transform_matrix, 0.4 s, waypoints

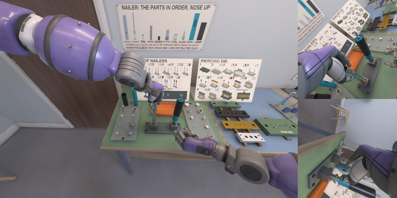R 434 -89 885, 87 37 -34, -39 92 0, 18, tips 15 24 124, 15 70 126, 6 44 74, -10 40 66. L 491 42 983, 0 1 -100, -88 47 0, 22, tips 15 -28 124, 24 -65 126, 6 -65 126, -10 -40 65. Base. Head 10 42. Camera 176 15 1295, 73 13 -67, 17 -99 0
right matrix: -0.308 -0.394 0.866 0.434 -0.137 0.919 0.369 -0.089 -0.941 -0.005 -0.337 0.885; gripper: 0.018; thumb: 0.015 0.024 0.124; index: 0.015 0.070 0.126; middle: 0.006 0.044 0.074; ring: -0.010 0.040 0.066
left matrix: -0.472 -0.882 0.002 0.491 -0.882 0.472 0.008 0.042 -0.008 0.002 -1.000 0.983; gripper: 0.022; thumb: 0.015 -0.028 0.124; index: 0.024 -0.065 0.126; middle: 0.006 -0.065 0.126; ring: -0.010 -0.040 0.065
base: 0.000 0.000 0.000
head: 0.173 0.733

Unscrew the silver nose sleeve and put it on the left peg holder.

right matrix: -0.308 -0.393 0.866 0.434 -0.136 0.919 0.369 -0.089 -0.941 -0.004 -0.337 0.885; index: 0.015 0.069 0.126
left matrix: -0.878 -0.479 -0.001 0.492 -0.479 0.878 0.000 0.042 0.001 0.000 -1.000 0.982; thumb: 0.016 -0.028 0.124; ring: -0.010 -0.041 0.066
